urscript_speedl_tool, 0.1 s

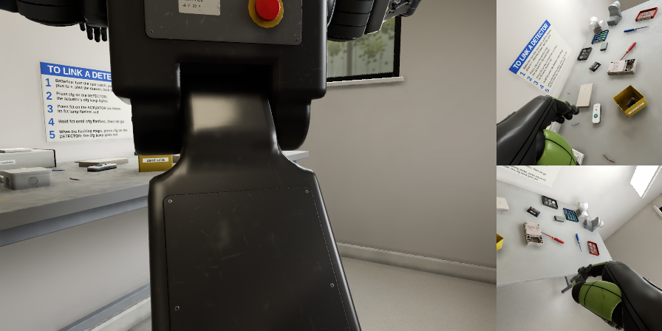R 64 -240 994, 0 100 0, -26 0 96, 0, tips 36 82 94, 29 112 122, 5 40 74, -10 36 71, -22 38 73. L -356 -229 866, 0 100 0, 26 0 -96, 96, tips 15 12 123, 21 -106 124, 4 -106 125, -13 -107 122, -28 -104 102. Base. Camera 988, 0 12 99, 100 1 0

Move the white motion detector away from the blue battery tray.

speedl(in_tool([0.000, 0.000, 0.000, 0.00, 0.00, 0.00]), a=5) # right
rq_move(255) # right
set_thumb([0.000, 0.000, 0.000]) # right
set_index([-0.006, -0.018, 0.010]) # right
set_middle([-0.001, 0.002, -0.022]) # right
set_ring([0.000, 0.000, 0.000]) # right
set_little([-0.007, 0.000, -0.015]) # right
speedl(in_tool([0.000, 0.000, 0.000, 0.00, 0.00, 0.00]), a=5) # left
rq_move(0) # left
set_thumb([0.000, 0.000, 0.000]) # left
set_index([0.000, 0.000, 0.000]) # left
set_middle([0.000, 0.000, 0.000]) # left
set_ring([0.000, 0.000, 0.000]) # left
set_little([0.000, 0.000, 0.000]) # left
set_base([0.000, 0.000, 0.00])
